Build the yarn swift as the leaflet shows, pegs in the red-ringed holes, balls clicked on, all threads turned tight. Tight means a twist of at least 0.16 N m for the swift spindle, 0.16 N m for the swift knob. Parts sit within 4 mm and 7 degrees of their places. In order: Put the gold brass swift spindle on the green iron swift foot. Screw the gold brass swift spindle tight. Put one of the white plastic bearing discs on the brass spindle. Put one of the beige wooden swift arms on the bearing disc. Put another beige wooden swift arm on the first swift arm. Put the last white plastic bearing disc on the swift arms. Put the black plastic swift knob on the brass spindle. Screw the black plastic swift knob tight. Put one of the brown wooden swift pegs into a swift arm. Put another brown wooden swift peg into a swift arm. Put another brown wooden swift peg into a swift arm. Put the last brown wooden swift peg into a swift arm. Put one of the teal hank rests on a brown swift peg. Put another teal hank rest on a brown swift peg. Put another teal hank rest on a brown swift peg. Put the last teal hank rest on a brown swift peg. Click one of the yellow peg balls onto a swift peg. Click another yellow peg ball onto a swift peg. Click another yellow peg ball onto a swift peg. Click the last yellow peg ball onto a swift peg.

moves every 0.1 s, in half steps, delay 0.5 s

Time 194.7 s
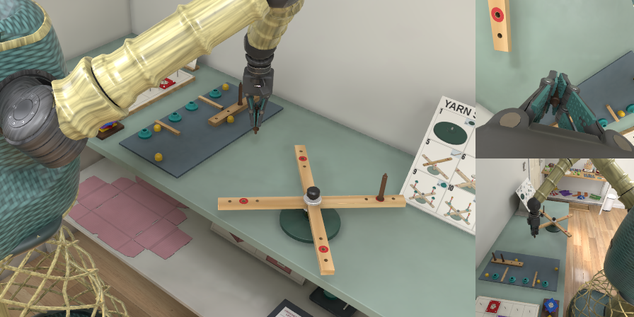C537 R520739619500600501400500509004e521602528

R543494387e492504386
R543494385e489508381
R543492383e483512380
R543494383e477516381
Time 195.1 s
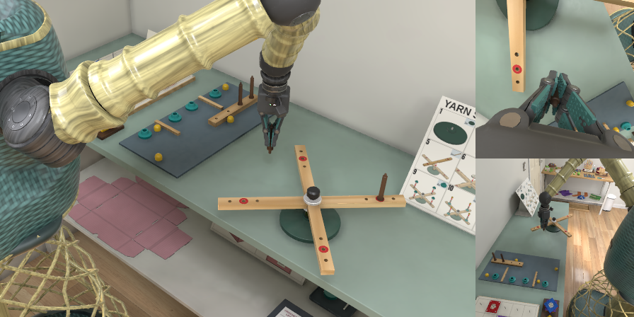C537 R530737591500600501400500509004e523600497

R543492385e472520385
R545492385e470526387
R545494385
R542498391
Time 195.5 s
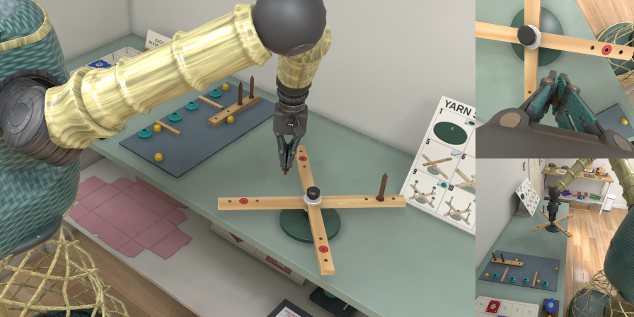C537 R538736569500600501400500509004e521601478

R539502398e464530412
R532508418e473532432
R525514437
R518516460
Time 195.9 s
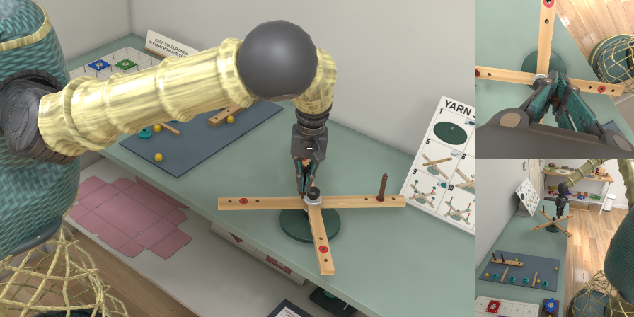C537 R548734540500600501400500509004e513608445

R509512479
R501506490
hold
hold
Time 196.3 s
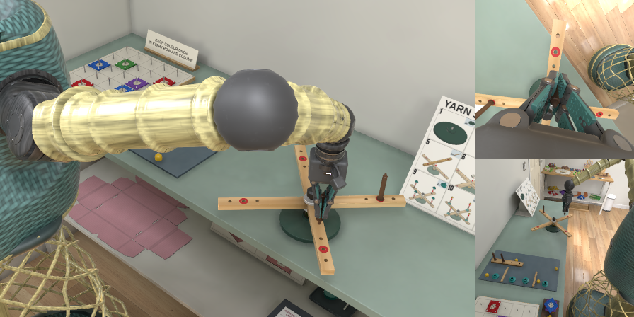C537 R555736520500600501400500509004e507615429

hold
hold
R497502490
R493506477
